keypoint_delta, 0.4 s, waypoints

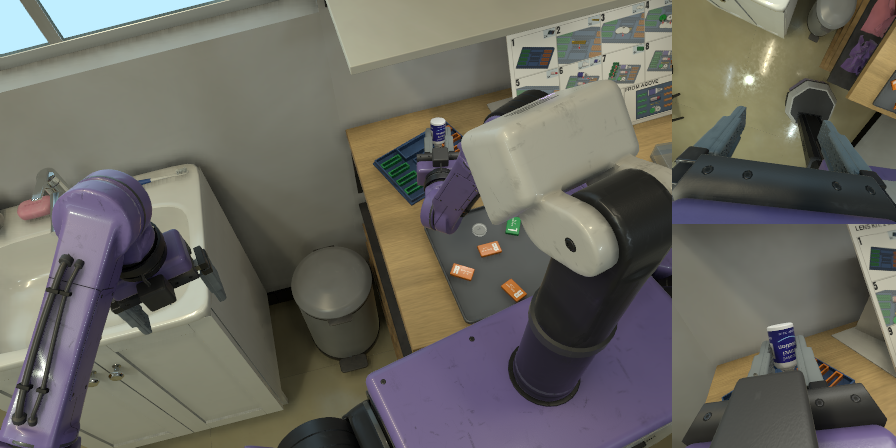R 98 900 834, 6 3 100, 100 0 -6, 31. L -295 623 321, 0 100 0, 92 0 40, 94. Base. Camera 1827, -12 82 56, 99 14 0

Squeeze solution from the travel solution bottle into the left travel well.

R500500500529500498471500502 L500500500 B500500500
